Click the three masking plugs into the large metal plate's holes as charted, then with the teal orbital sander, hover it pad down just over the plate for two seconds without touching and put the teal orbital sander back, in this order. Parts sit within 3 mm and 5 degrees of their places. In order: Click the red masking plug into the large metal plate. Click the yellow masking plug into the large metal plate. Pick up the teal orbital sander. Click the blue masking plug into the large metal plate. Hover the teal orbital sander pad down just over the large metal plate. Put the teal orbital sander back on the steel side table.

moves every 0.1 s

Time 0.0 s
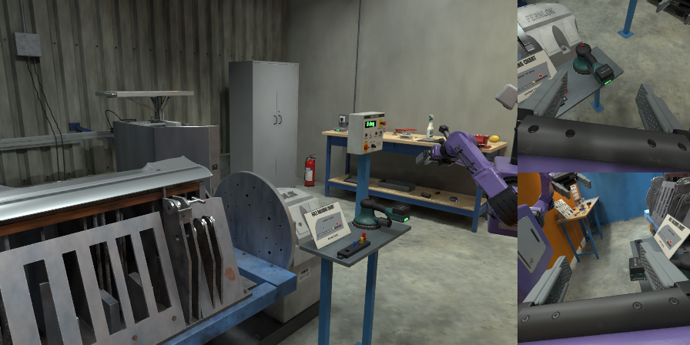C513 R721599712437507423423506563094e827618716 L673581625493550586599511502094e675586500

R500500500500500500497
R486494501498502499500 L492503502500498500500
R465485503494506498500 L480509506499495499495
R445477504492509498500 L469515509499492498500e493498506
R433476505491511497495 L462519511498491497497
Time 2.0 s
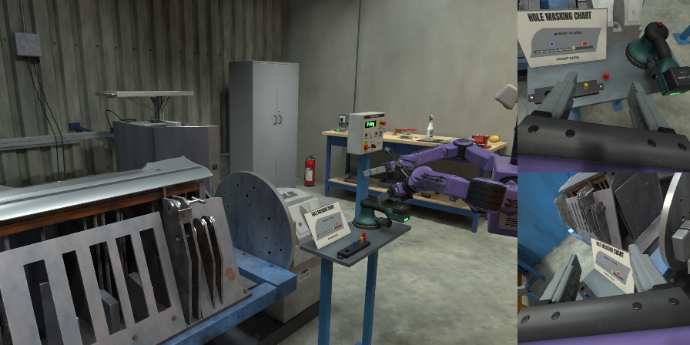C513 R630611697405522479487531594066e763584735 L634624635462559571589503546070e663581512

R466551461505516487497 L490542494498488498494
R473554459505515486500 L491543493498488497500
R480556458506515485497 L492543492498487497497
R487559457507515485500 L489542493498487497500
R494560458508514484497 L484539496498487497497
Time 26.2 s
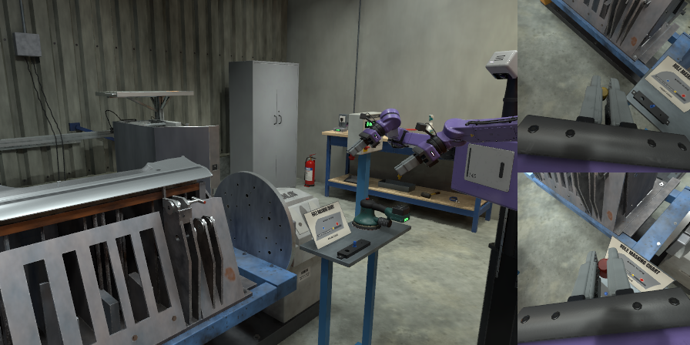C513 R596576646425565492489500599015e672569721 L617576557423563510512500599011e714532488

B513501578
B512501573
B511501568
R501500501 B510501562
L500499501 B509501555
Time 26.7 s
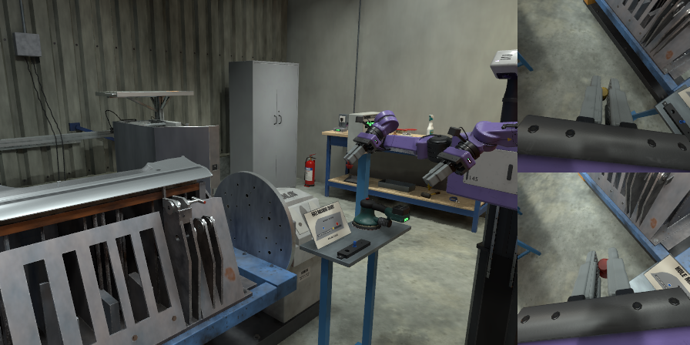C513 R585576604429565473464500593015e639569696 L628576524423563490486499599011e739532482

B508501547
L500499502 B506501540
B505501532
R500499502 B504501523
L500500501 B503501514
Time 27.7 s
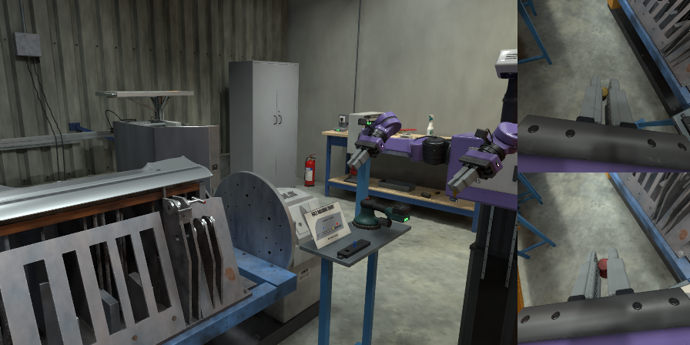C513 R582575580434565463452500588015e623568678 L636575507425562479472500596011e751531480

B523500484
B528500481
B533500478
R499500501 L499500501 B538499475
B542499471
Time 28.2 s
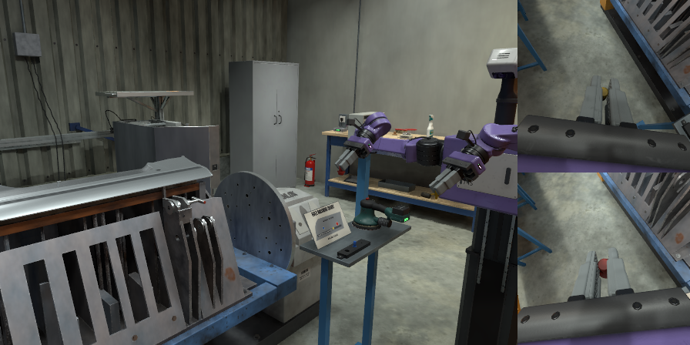C513 R570576579432565467457500590015e616568675 L619576502424562484479500598011e733532469

B547499469
B551498468
B555498465
B559498464
R500500501500501500500 B563498464
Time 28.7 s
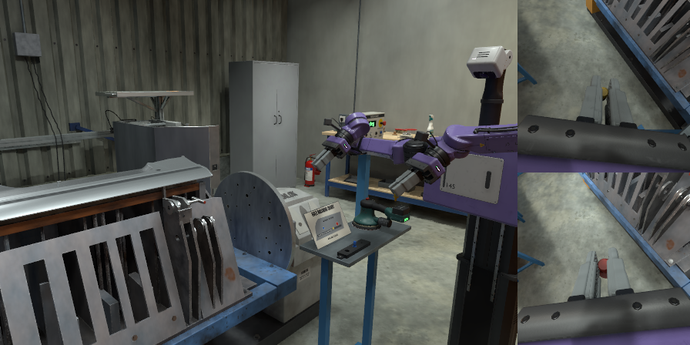C513 R547576581428565475467500594015e605568671 L588576499422563492490500599011e698532454

L499500500 B566497460
B568497458
B571497458
B573497459
B575496457
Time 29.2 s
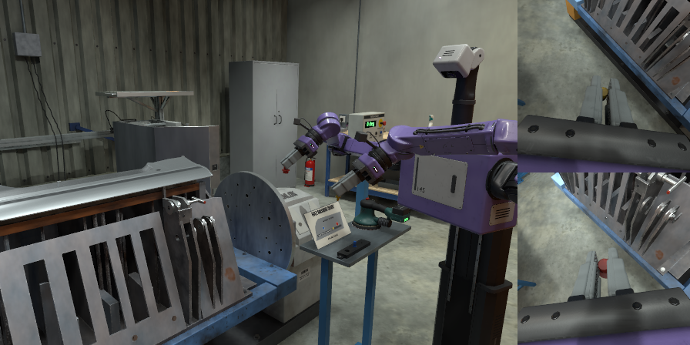C513 R519576586425565486482500598015e589568667 L547576500422563503504500600011e649532439

B577496456
B579496456
B579496457
B579496456
R500500501 B580496456
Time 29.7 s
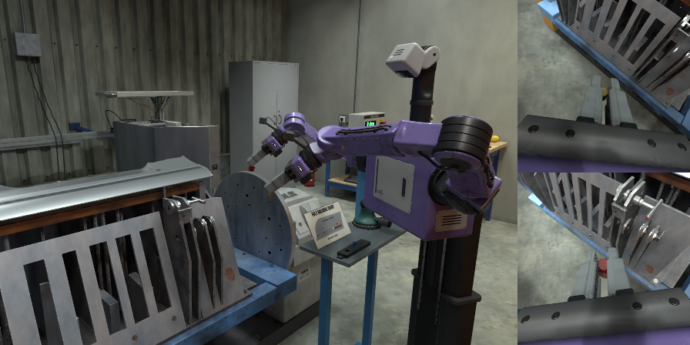C513 R488576597424565499498500600015e570568666 L501576507424563516520500598011e592532431

B580496456
B579496456
B578496457
B577497458
B575497459
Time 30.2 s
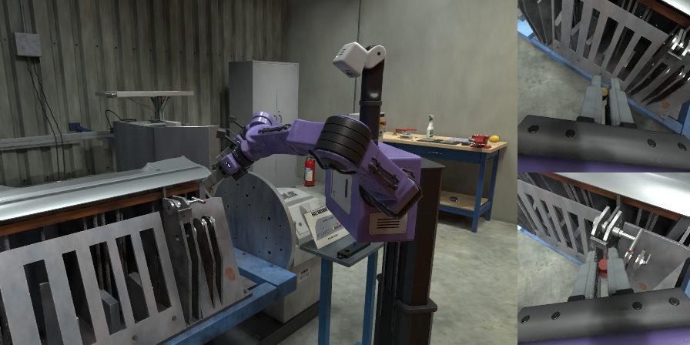C513 R458576613425565511514500599015e550568668 L457576522427563528536500593011e535532432

B573497459
B571497459
B569497461
B566497463
B563497465
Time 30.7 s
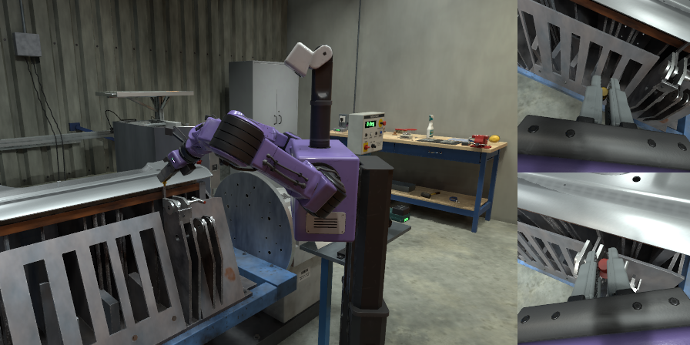C513 R434576631427565522528500596015e534568672 L420576541432563538549500587011e484532441

B559498468
B555498470
B551498472
B548498474
B543499477
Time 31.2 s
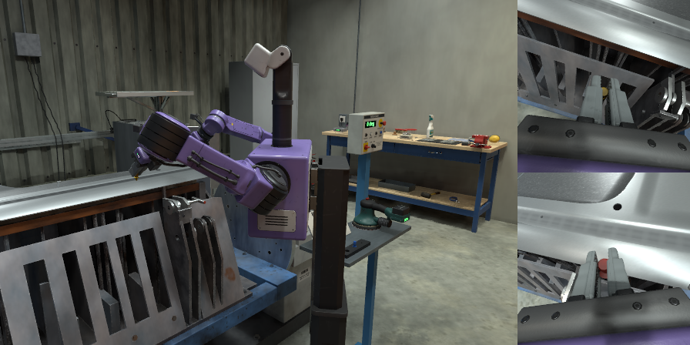C513 R419576646430565529538500592015e521568677 L396576558437563545558500582011e446532453

B538499480
L501499499 B533499483
R501499498 L502499498 B529499485
B524499489
B518499492
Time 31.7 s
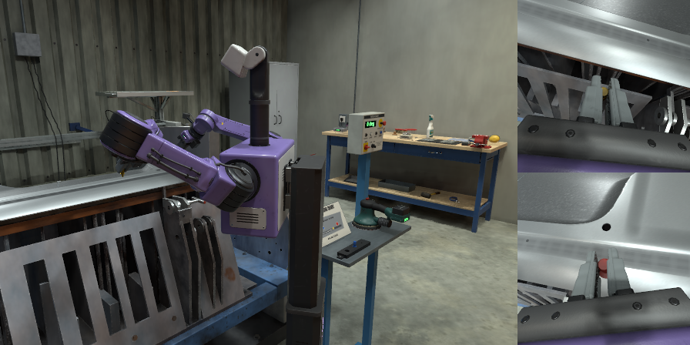C513 R409576657432565534545500589015e513568680 L380576571440563550564500577011e424532462

B513499495
B508500496
hold
hold
hold
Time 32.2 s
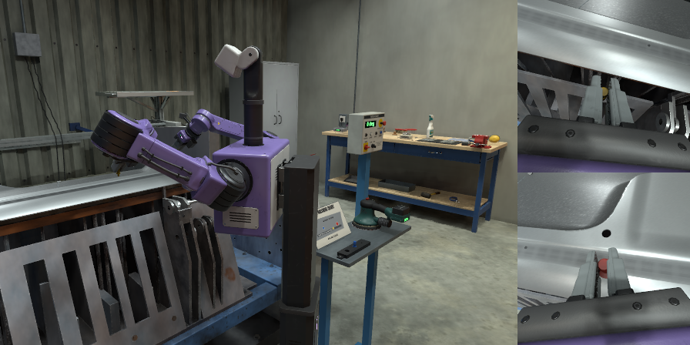C513 R406576659433565535546500589015e511568681 L375576573440563550564500577011e420532463

hold
hold
hold
hold
hold
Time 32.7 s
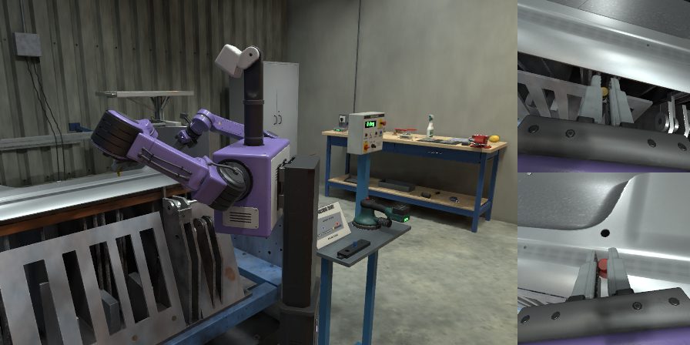C513 R406576660433565535546500589015e511568681 L376576574441563551565500576011e419532463

R488518507500500499500 L498505519499502500500
R478534513499500498500 L495511538499505499500
R477536514 L492516556498507498500
R485524511 L491518563498507498500
L492518563499507498500
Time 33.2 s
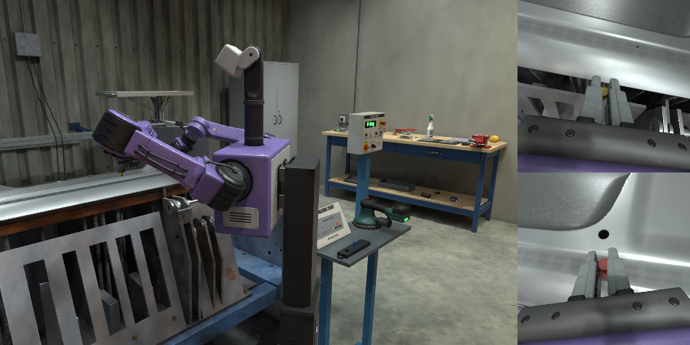C513 R401584663434567535546500589015e509570681 L374579585444564552568500573011e415532477

L494516561499507499500
L495515560499508499500
L494515557499508499500
R499500500 L495512543
hold
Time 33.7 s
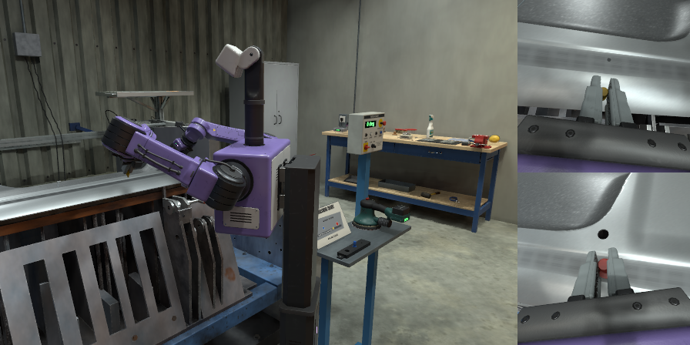C513 R400586664434567534546500589015e509570681 L371587611452568556576500565011e411538499

L499502509
hold
hold
hold
hold
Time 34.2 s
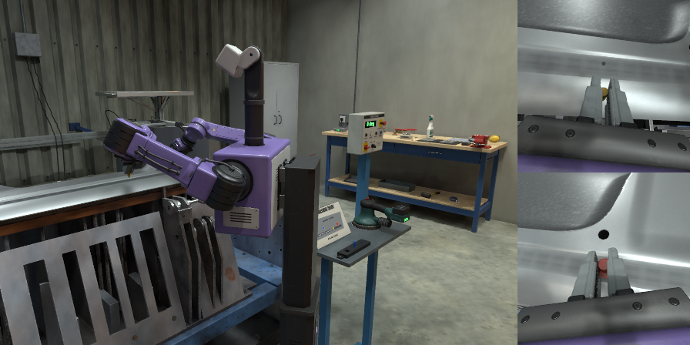C513 R400585663434567534546500589015e509570681 L371587613452567557576500565011e411539500

L499500501
R499500501 L499500501
hold
hold
hold
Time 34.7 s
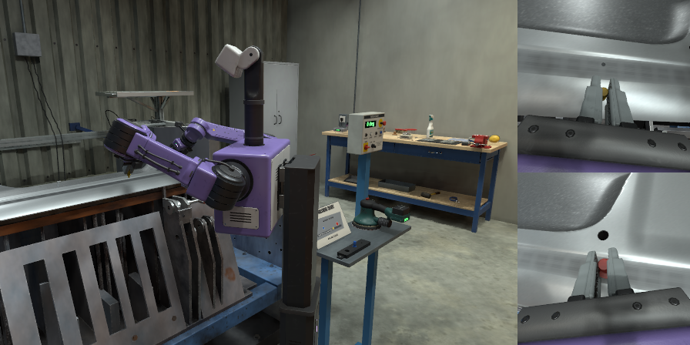C513 R400586664434567534546500589015e509570681 L371587614452567557576500565011e411539501

L499500500
hold
hold
R487502507 L491502510
R473504514 L481504522501500500500
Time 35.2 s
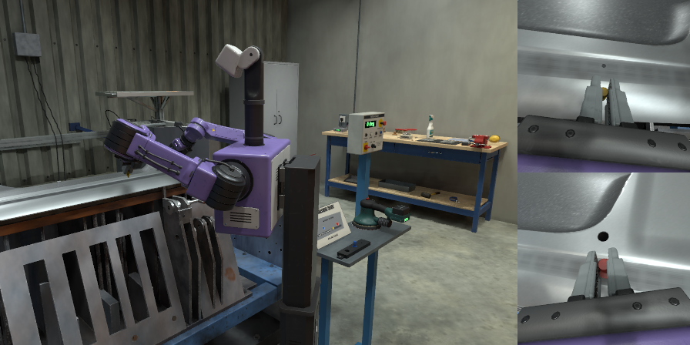C513 R399586664434567534546500589015e508571681 L369587615452567557576500565011e411540501

R460506520 L473506532
R457507522 L470508535502500501500
R464511518 L475511529
R475514513 L483513519
R487511506 L492511509
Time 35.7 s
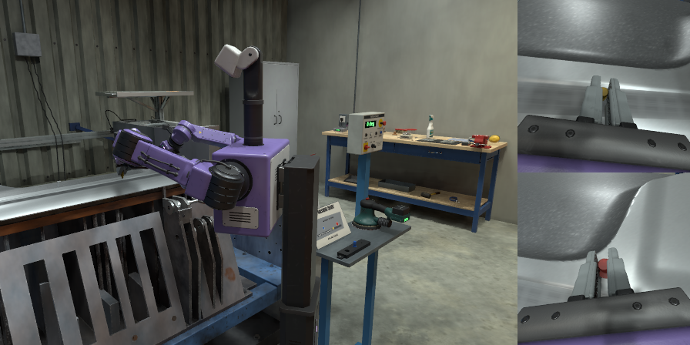C513 R384590672434567534546500589015e497574681 L359592627452566557576499565011e411548514

hold
hold
hold
hold
R500500500
hold
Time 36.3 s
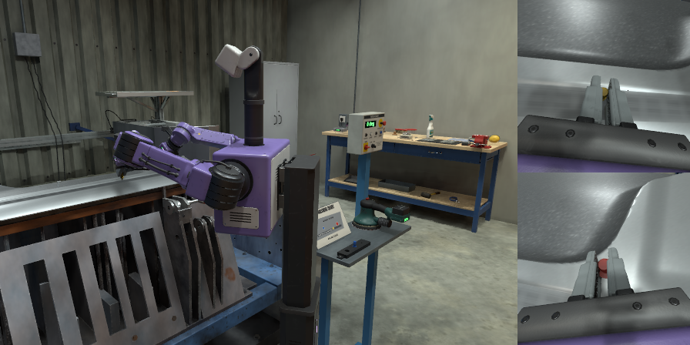C513 R383591672434567534546500589015e497575680 L359593627451566558576499565011e411549516

hold
R501499498 L501499498
hold
hold
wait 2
R500503501 L500503501
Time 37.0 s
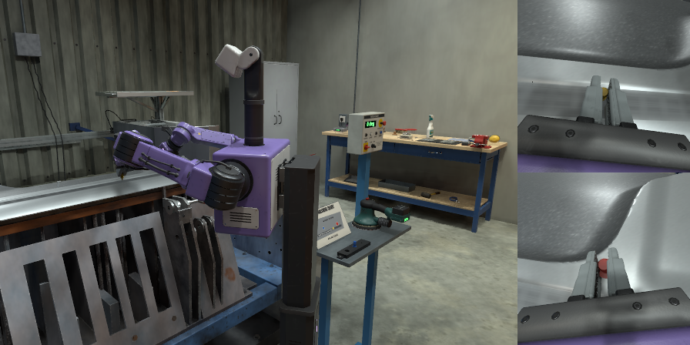C513 R384591672434567534546500589015e497575680 L359592627451566558576499565011e411549515

R499507501 L500507501
R499511501499500499500 L500511501499501500500
R499512501 L499512501
R499513501499500498500 L499512501499500499500
R499513501499500498500 L499513501498500498500
